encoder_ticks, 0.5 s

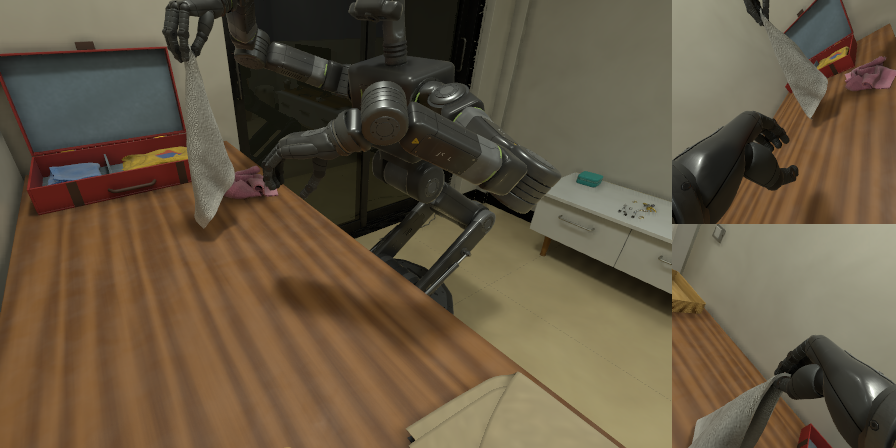R joints 120 20 -69 81 66 -70 39, 624 11 392, 39 19 -90, 81 39 43, 0, tips 16 39 125, 22 54 126, 3 49 127, -13 47 121, -28 49 109. L joints 73 67 -39 97 108 -65 -28, 544 292 193, 21 -27 -94, -58 74 -34, 36, tips 15 -21 124, 21 -72 125, 4 -72 125, -12 -73 122, -27 -75 109. Torso joints 171. Base. Camera 810 853 471, -47 -73 -51, -84 54 0
3412,2278,1265,2974,2798,1252,2495,0,16,39,125,22,54,126,3,49,127,-13,47,121,-28,49,109,2877,2808,1610,3151,3272,1306,1732,36,15,-21,124,21,-72,125,4,-72,125,-12,-73,122,-27,-75,109,171,0,0,2048

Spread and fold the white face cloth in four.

3412,2278,1265,2974,2798,1251,2495,0,17,57,119,21,45,123,4,43,124,-13,47,121,-28,49,109,2877,2808,1610,3151,3272,1306,1732,36,15,-21,124,21,-72,125,4,-72,125,-12,-73,122,-27,-75,109,171,0,0,2048
